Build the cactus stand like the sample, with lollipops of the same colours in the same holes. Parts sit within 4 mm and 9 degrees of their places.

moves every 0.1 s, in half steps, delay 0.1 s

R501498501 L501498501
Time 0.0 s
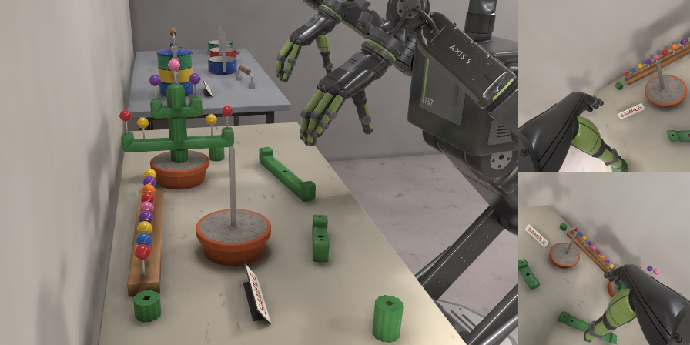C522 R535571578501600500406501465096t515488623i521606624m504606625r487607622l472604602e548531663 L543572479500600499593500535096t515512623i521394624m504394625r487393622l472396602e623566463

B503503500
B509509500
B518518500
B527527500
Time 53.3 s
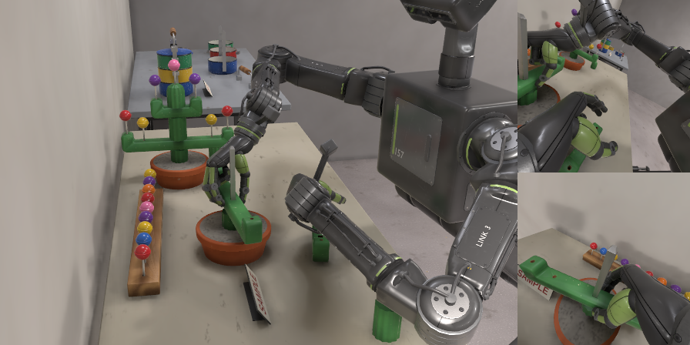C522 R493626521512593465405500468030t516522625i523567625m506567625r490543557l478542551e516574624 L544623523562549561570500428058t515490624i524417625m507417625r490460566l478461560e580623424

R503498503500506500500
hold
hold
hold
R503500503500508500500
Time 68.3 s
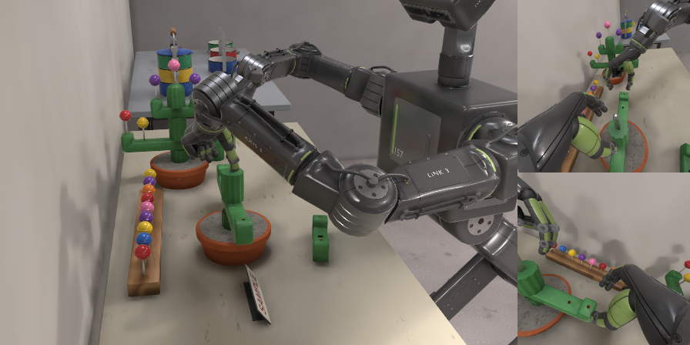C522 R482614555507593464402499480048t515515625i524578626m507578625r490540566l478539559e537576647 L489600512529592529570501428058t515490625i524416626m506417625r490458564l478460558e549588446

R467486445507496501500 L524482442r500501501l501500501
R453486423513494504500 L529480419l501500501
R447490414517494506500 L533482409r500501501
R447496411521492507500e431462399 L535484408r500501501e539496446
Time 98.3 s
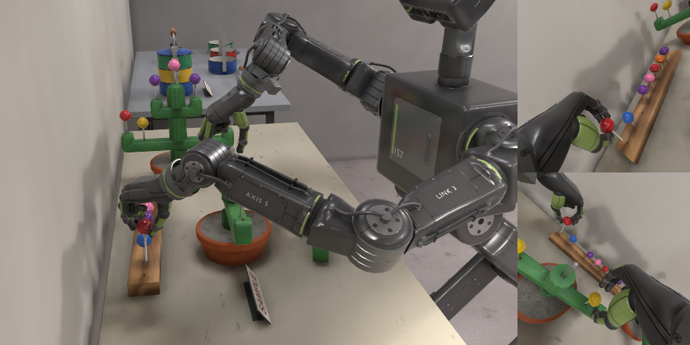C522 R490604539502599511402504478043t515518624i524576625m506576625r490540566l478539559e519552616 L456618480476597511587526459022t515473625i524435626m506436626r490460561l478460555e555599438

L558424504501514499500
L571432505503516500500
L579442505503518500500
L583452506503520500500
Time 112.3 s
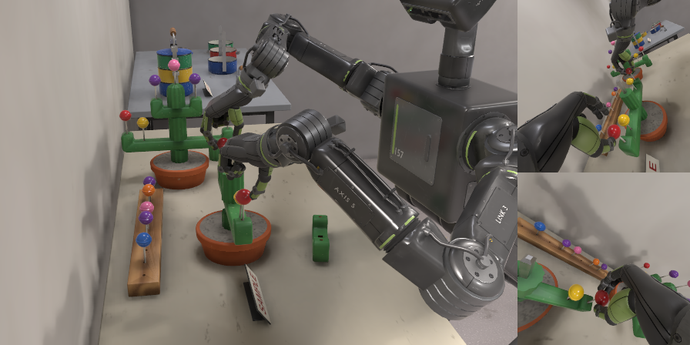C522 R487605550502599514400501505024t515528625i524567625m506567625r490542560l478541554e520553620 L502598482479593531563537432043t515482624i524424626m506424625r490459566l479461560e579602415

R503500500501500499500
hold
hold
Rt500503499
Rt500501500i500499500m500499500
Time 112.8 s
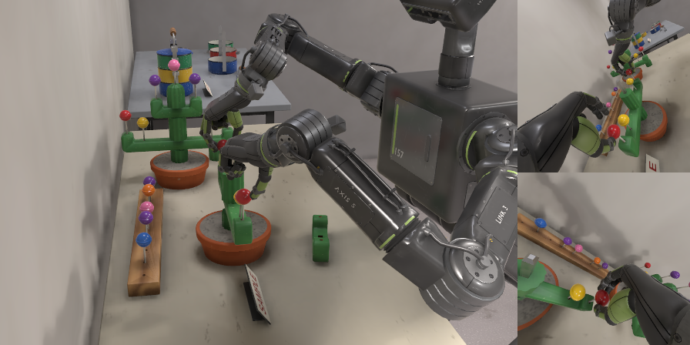C522 R487606550503599515400503505024t515528624i524567625m506567625r490542560l478541554e519553618 L502598482479593531563537432043t515482624i524424626m506424625r490459566l479461560e579602415

Rt500499500i500501500m500501500
R501496501t500497500i500504500m500504500
Rt500495500i500506500m500506500
Rt500491500i500508500m500508500r500500502l500499502
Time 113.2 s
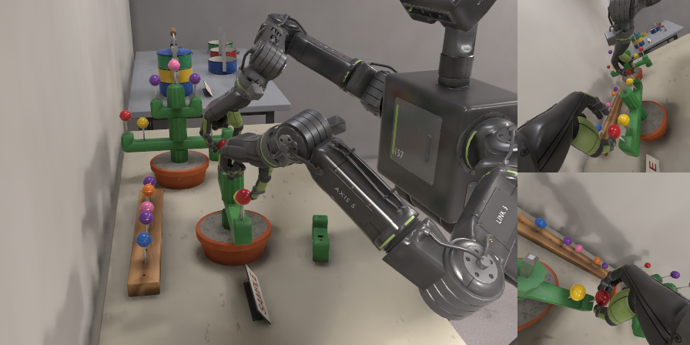C522 R487606550503599515400503505025t514527625i524567625m506567626r490542560l478541554e519553618 L502598482479593531563537432043t515482624i524424626m506424625r490459566l479461560e579602415

R503498500m500505500r500498503l501498503
Rr500498504l500499504
Rl501499503
Rt501500500r500500502l500500502
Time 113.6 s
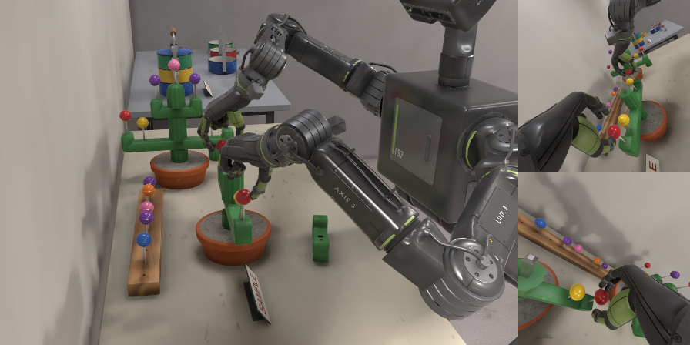C522 R487606550503599515400503505042t514519624i524575625m506575625r490540563l479539557e519553619 L502598482479593531563537432043t515482624i524424626m506424625r490459566l479461560e579602415

Rr500500502
R503494500l500500501
R501488499
R501468499
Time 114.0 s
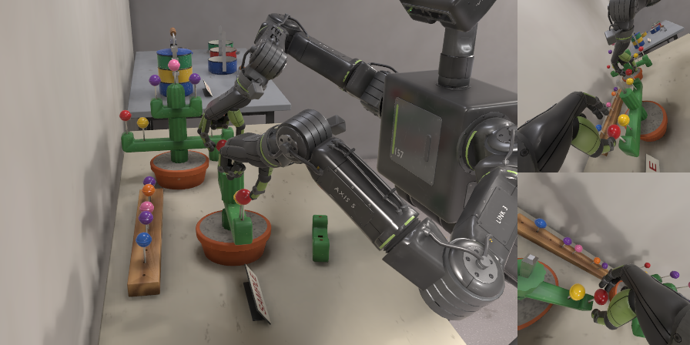C522 R487605550503599515400503505042t515518624i524576625m506575625r490540566l479539559e519553619 L502598482479593531563537432043t515482624i524424626m506424625r490459566l479461560e579602415

R501452499
R501464499
hold
R503498500
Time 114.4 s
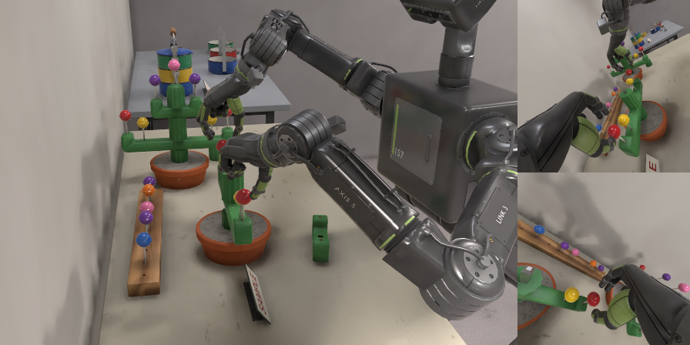C522 R487598549503599515400502505042t515518624i524576625m506575625r490540566l479539560e520551618 L502598482479593531563537432043t515482624i524424626m506424625r490459566l479461560e579602415

hold
hold
R497496528496500501500e514508531 L520494520500490494500t500505500i499495499m500495500
R493494558490500501500e530520563 L538490538499480490500t500509500i499490499m500490500
R491494581484502502500 L551492551497474486500m500491500
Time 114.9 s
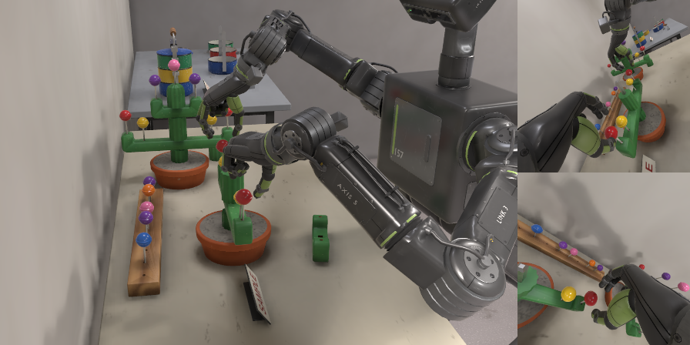C522 R486598551503599514400502505042t515518624i524576625m506575625r490540566l479539560e521551620 L503598483479593531566536434044t515483624i524424626m506423625r490459566l479461560e579601414

R489500588480502503500 L557500556497470483500
R488508589476502504500 L558510558498470482500
R487512588475504503500 L558514558500470480500
R486518585476504504500 L558522555500468480500
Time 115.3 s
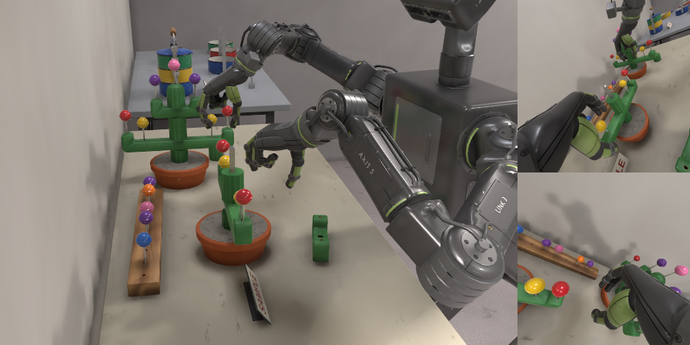C522 R483599572501600497400501507042t515518624i524576625m506575625r490540566l479539560e533563640 L517599496485596525584525451061t514491624i523415625m506415625r490459566l479461560e578596414

R488522581479502504500 L560530556498468482500
R493520567486502503500 L560540556500468483500
R496518550493502501500 L557552553500468483500
R497510525 L553564546500472483500
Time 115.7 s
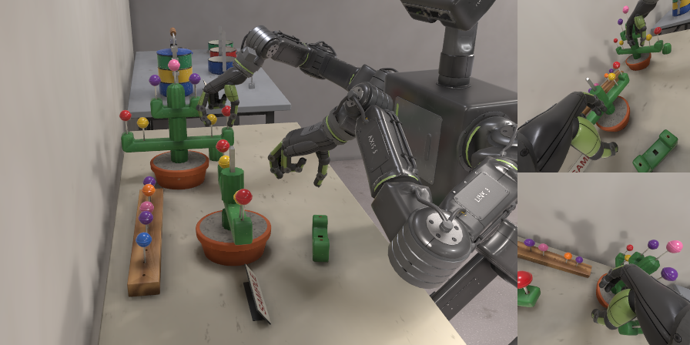C522 R481604588498599483400500509042t515518624i524576625m506575625r490540566l479539560e548578653 L530607509493597522595513473061t515491624i523415625m506415625r490459566l479461560e569594421

R499502507500500500500 L548574542500474483500
L538584535500478486500
L530588529500482489500
L523578520500490494500e495544523
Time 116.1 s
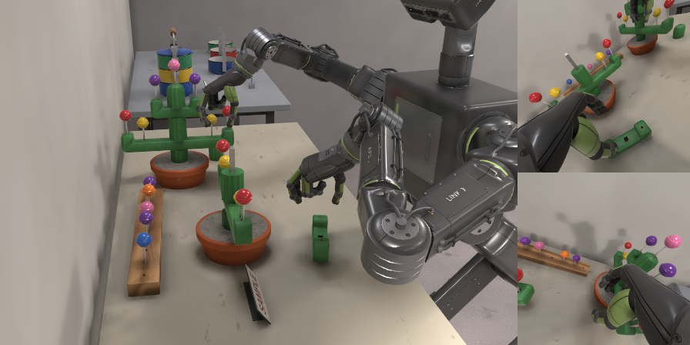C522 R480605590498599483400500509042t515518624i524576625m506575625r490540566l479539560e550580655 L539624518500598521600502491061t515491624i523415625m506415625r490459566l479461560e560599431

L514560511500496497500
L506534503
hold
hold
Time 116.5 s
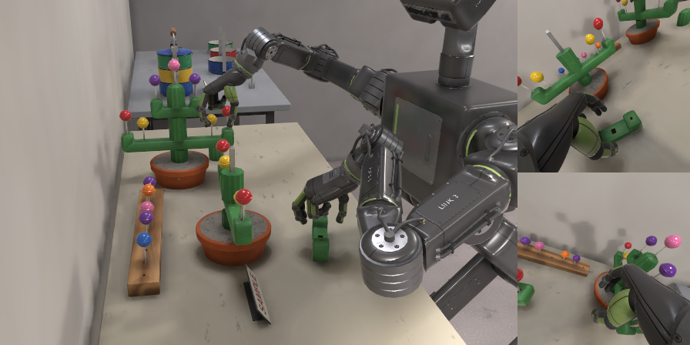C522 R480605590498599483400500509042t515518624i524576625m506575625r490540566l479539560e550581655 L542635520501598521600500494061t515491624i523415625m506415625r490459566l479461560e560607435

L501498499
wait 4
R501496496 L500498497
hold
hold
hold
L501522499t500494500i500506500m500505500
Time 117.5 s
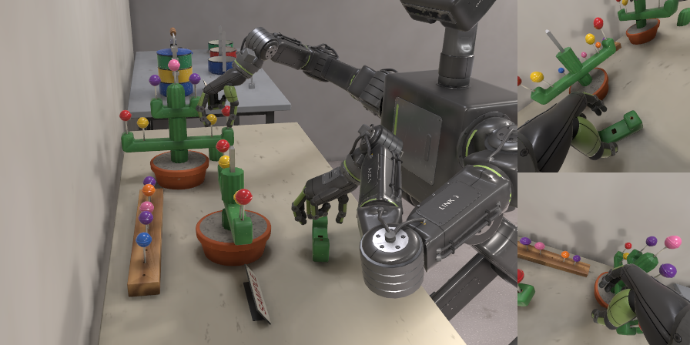C522 R480604589498599483400500509042t515518624i524576625m506575625r490540566l479539560e550580654 L542635520501598521600500494061t515491624i523415625m506415625r490459566l479461560e560607434

L503544500500502500500
L501552504m500505500
L503548508t500496500i500505500m500505500
L503538508t500496500i500505500m500505500
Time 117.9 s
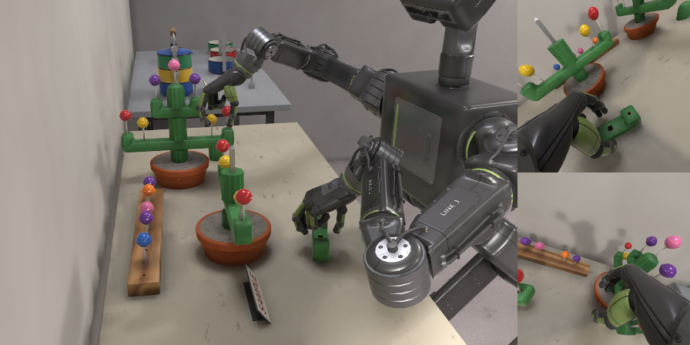C522 R480604589498599483400500509042t515518624i524576625m506575625r490540566l479539560e550580654 L542643520502598520600500493051t515486624i523420625m506419625r490459566l479461560e563612434

L501524504m500505500
Lt500496500i500504500m500505500
L503510497t500496500i500504500m500505500
Lt500496500m500505500
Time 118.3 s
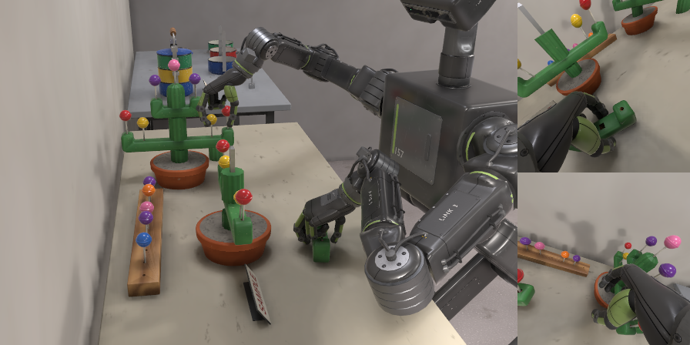C522 R480604590498599483400500509042t515518624i524576625m506575625r490540566l479539560e550580655 L542649522501598520600500493042t515482625i523425625m506425625r490459566l479461560e564616435

Lt500496500i500504500m500505500
Lt500495500i501504500m500505500
Lt500495500m500502500
Lt500498500i500501501m500500499
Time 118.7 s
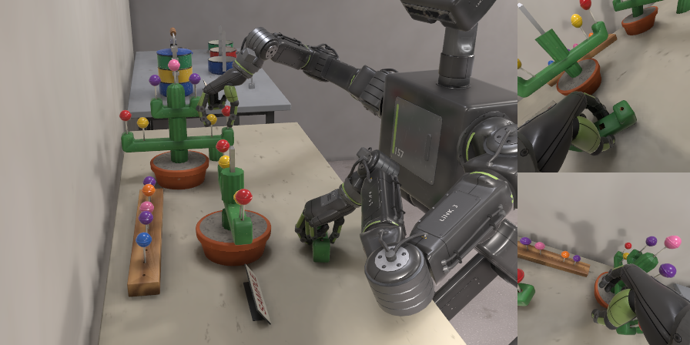C522 R480604589498599483400500509042t515518624i524576625m506575625r490540566l479539560e550580654 L542649522501598520600500493034t515478625i523429625m506430626r490459566l479461560e564616435

Lt501495499i499501500m500503499
Lt501490497i499504499m500506498r500500497l500500498
Lt501486496i499507498m500509498l501500497
L501500499t501488497i500506499m500507498
L503492497r500500497l501499497
L503478497t500489498i500504499e492484500
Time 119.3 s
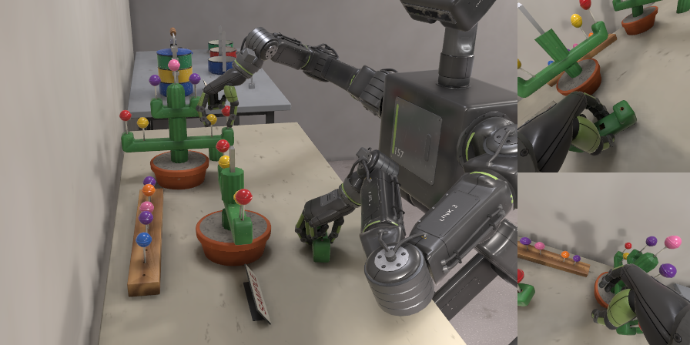C522 R480605589498599483400500509042t515518624i524576625m506575625r490540566l479539560e550580654 L542649522501598520600500493030t515476624i523431625m507432625r491459563l479461557e564616435

L499452499t500492499i499503499m500505499r499500497l500500498e482470504
L494428500t500494499i499502499m500504499r499500497l500500498e475458509
L489410497500498500500l500500498e469446512
L484402493r500499498e470440510
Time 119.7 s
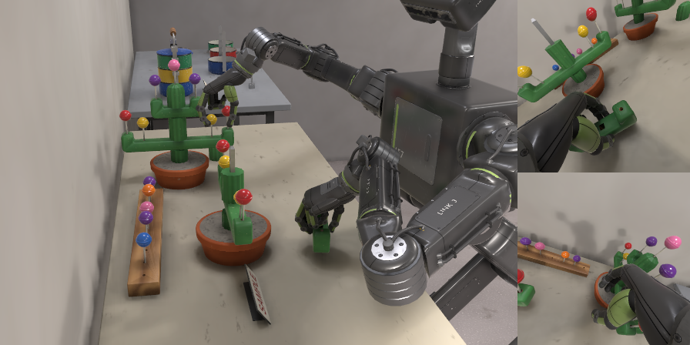C522 R480604589498599483400500509042t515518624i524576625m506575625r490540566l479539560e550580654 L541639522502598521600500493030t515477624i523431625m507432626r490460560l479461555e561610435

L479400493500496500500t501492499l500499499e473432507
L473400493i500503500l500499499e479408504
L467402493500494500500r500499499e484406499
L462404490500494500500l500499499
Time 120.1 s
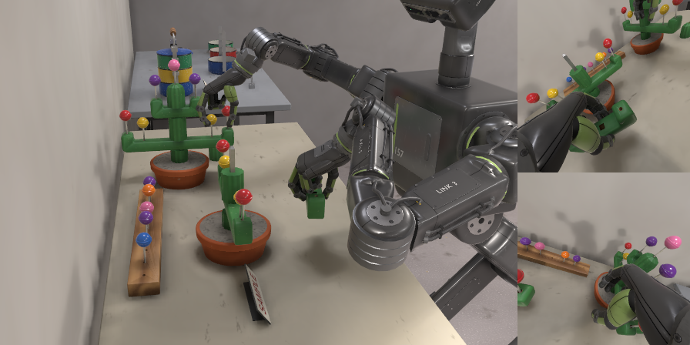C522 R480604589498599483400500509042t515518624i524576625m506575625r490540566l479539560e550580655 L537621521501598521600500496030t515476625i523431625m507432626r490459558l479460553e555594437

L455410489500492500500t500492498r500499499e497426503
L446416486500490500500e503424500
L436422485501490501500e503438506
L429430484501490501500
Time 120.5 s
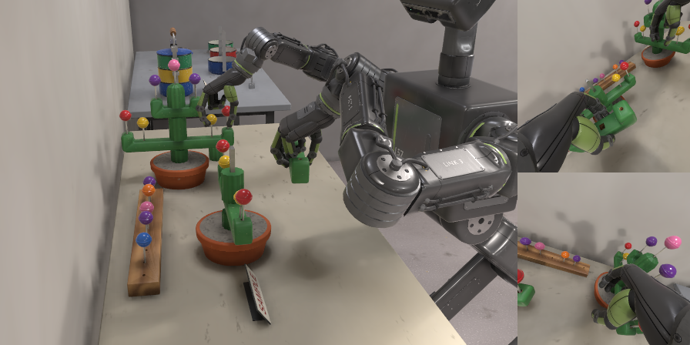C522 R480604589498599483400500509042t515518624i524576625m506575625r490540566l479539560e550580654 L527601519500598520600500501030t515476625i524431625m507431626r490458557l478459552e554577437

L421440484501488501500
L415452481500486500500
L409464481499486501500e495466523
L411478482500486503500e499462518
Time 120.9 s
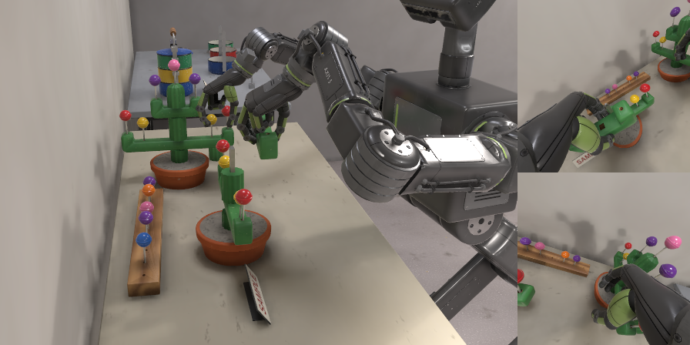C522 R480604589498599483400500509042t515518624i524576625m506575625r490540566l479539560e550580654 L508586515499598521599499511030t515476624i524431625m507431626r490458557l478458552e553570440

L424490484500486503500e494478520
L442500485500490503500e492498517
L467504490e493500513
Le497500506
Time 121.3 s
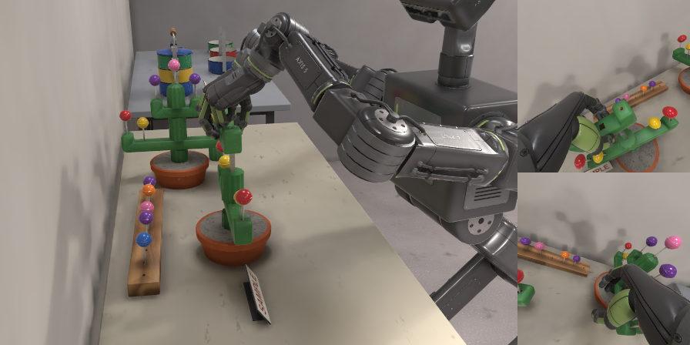C522 R480604589498599483400500509042t515518624i524576625m506575625r490540566l479539560e550580654 L492583512496598520598500520030t515476624i524431625m507431626r490458557l478458552e552565445

hold
L506498500500498500500
hold
hold
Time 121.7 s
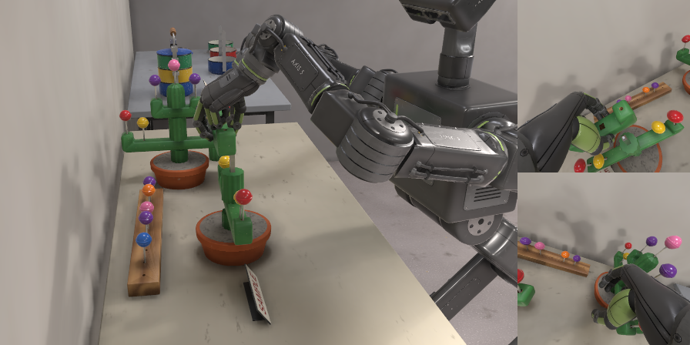C522 R480605589498599483400500509042t515518624i524576625m506575625r490540566l479539560e550580654 L489584511496598520598500521030t515476624i524431625m507431626r490458557l478458552e552565445

hold
hold
hold
L504496499
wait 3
L520502525496504501500
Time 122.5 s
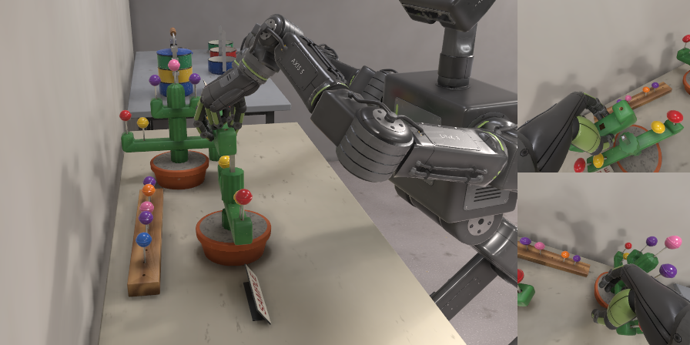C522 R480605589498599483400500509042t515518624i524576625m506575625r490540566l479539560e550580654 L489584511496598520598500522030t515476624i524431625m507431626r490458557l478458552e552565445

L534506548492506503500
L527508541493504504500
L511508517
L504510501
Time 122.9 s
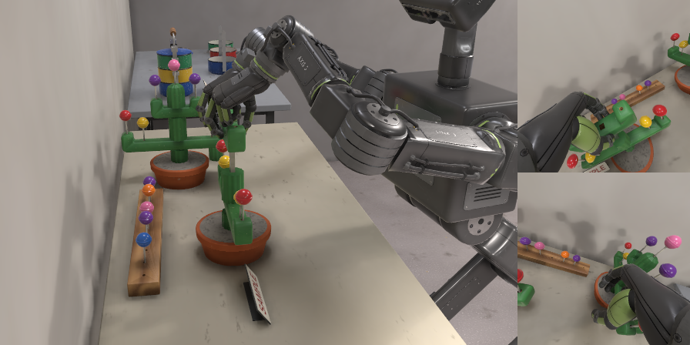C522 R480605590498599483400500509042t515518624i524576625m506575625r490540566l479539560e550580654 L494586519494599516598503519030t515476624i524431625m507431626r490458557l478458552e551564449

R501496496500500500500 L501508496
L501508496
R503498500 L501508499
L501508499
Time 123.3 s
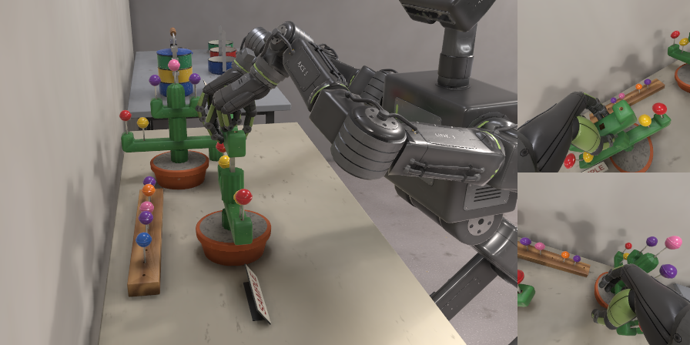C522 R480604589499599483400500509042t515518624i524576625m506575625r490540566l479539560e550580654 L493588518494599516598503519030t515476624i524431625m507431626r490458557l478458552e551565448

L501508499
L503510497
L504510499
hold
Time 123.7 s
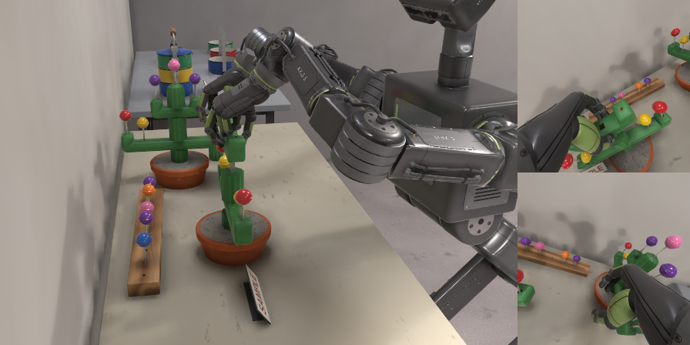C522 R480605589499598483400500509042t515518624i524576625m506575625r490540566l479539560e550580654 L493591518494599516598503519030t515476624i524431625m507431626r490458557l478458552e550567448

L501500499
hold
hold
L504518499
L503536500
